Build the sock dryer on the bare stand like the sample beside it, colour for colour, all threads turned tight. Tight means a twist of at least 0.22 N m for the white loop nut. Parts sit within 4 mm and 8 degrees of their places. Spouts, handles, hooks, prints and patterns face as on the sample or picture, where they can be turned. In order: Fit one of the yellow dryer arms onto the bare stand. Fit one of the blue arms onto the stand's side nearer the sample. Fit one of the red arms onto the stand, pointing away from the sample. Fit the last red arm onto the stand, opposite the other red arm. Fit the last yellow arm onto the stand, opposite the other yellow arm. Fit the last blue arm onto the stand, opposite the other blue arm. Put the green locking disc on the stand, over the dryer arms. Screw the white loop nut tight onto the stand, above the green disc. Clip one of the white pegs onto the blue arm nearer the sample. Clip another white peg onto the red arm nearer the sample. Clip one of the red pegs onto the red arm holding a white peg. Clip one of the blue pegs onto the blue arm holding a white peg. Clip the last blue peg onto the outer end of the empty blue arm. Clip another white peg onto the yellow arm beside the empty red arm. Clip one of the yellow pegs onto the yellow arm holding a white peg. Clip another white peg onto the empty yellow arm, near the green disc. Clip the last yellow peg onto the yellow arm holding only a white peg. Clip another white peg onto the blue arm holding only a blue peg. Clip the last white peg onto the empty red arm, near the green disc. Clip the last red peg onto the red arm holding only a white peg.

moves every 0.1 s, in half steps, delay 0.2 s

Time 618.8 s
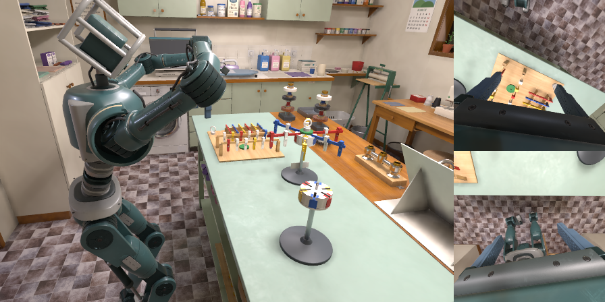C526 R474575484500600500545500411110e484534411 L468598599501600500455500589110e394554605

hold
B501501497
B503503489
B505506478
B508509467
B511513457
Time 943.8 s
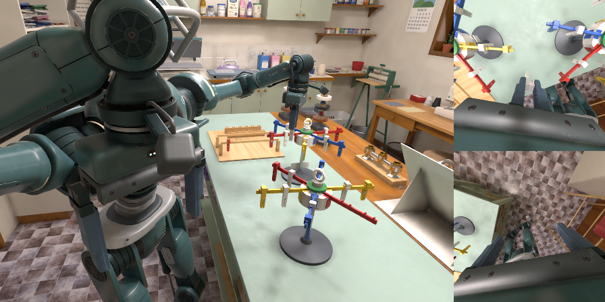C526 R477557314500600500432500427110e413536294 L559585478500600500453500412016e522562529

L542480371500524500500e570452404
L542480373500524500500e555438404
L544480371499524498500e544430398
L543486375499522498500e533432395
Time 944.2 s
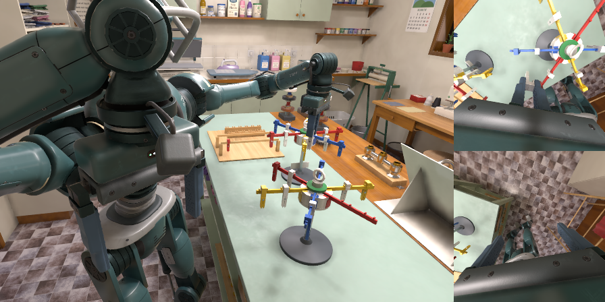C526 R477557314500600500432500427110e413536294 L567581450500600501437501422016e537553508

L540504385498518499500e526456397
L537526396498516499500e521488406
L535554402498514499500
L531570409498514499500
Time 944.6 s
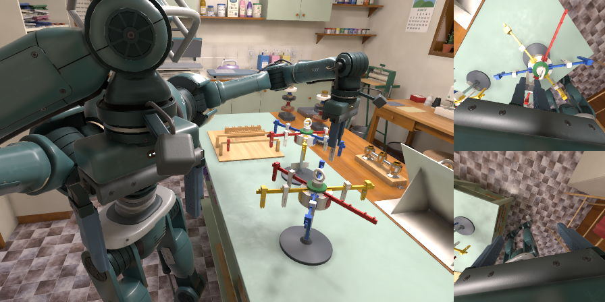C526 R477557314500600500432500427110e413536294 L576579425501600501426501432016e543543486

L523566430498510499500
L515548455498506499500
L508528479
hold
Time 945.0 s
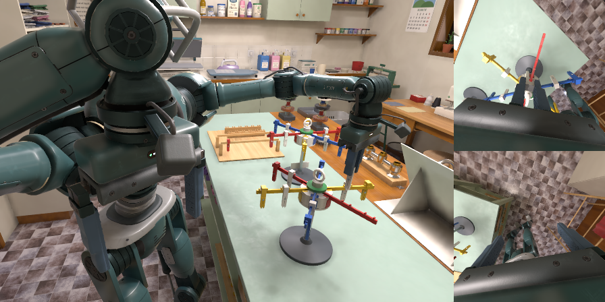C526 R477557314500600500432500427110e413536294 L581591408501600501421501439016e545548471

hold
hold
hold
L496522499499500502500
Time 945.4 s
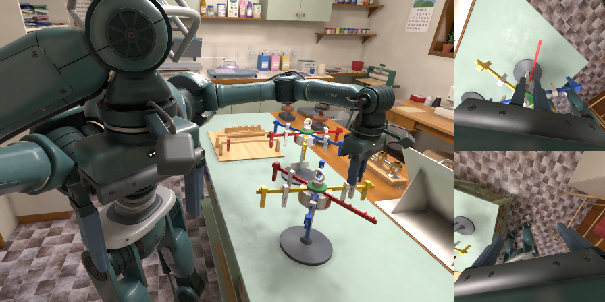C526 R477557314500600500432500427110e413536294 L582594407501600500421501439016e545549471

L494544498499502504500
L495556496
L495552496
L495544496
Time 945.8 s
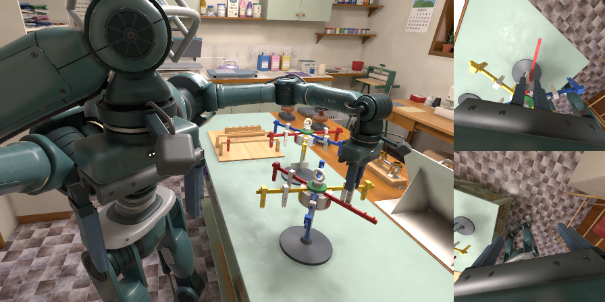C526 R477557314500600500432500427110e413536294 L581601406499600500420499440016e546552471

L495536496
L497528497
L499522498
L500518500
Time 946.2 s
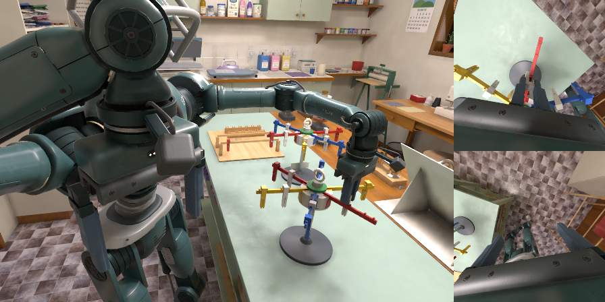C526 R477557314500600500432500427110e413536294 L580609405500600500420500440016e546556472

L499520502
L499522502
L499522502
hold
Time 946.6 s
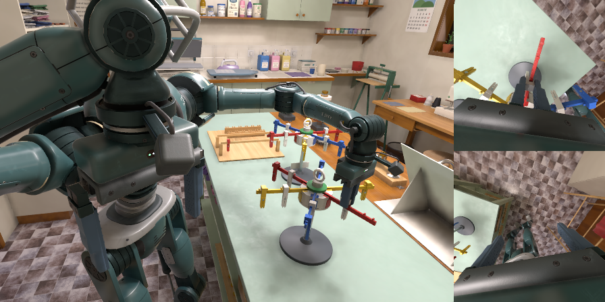C526 R477557314500600500432500427110e413536294 L580611405500600500420500440016e546557472

hold
hold
L499508502
L499502502500500500511
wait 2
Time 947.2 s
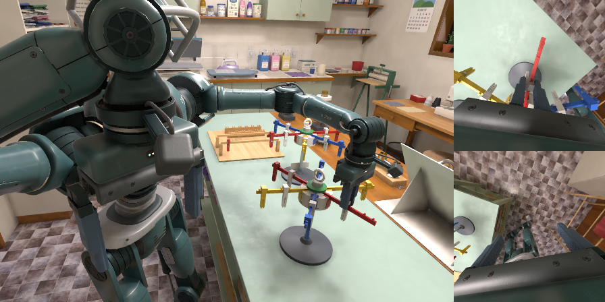C526 R477557314500600500432500427110e413536294 L580612405500600499420500440019e546558472

hold
hold
hold
L502478501
L501454504
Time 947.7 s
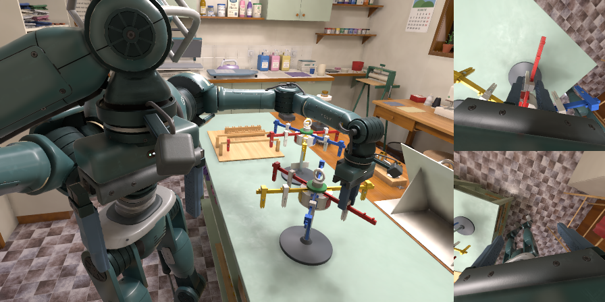C526 R477557314500600500432500427110e413536294 L580612406500600500420500440027e546558472

L495434517500498500500
L489426536500494500505
L482428568500490500500
L476438595500488500500
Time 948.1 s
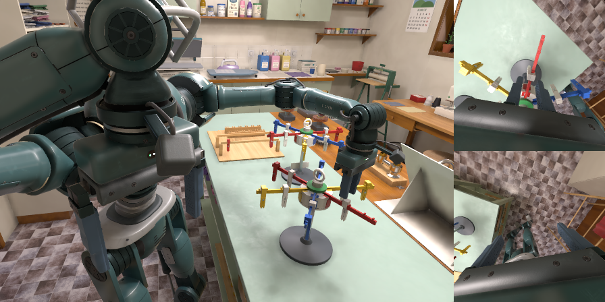C526 R477557314500600500432500427110e413536294 L579600409500600499421500438032e546552476

L468462616499484502500
L463484625501482502500
L462502629502480501500
L460508630500478500500
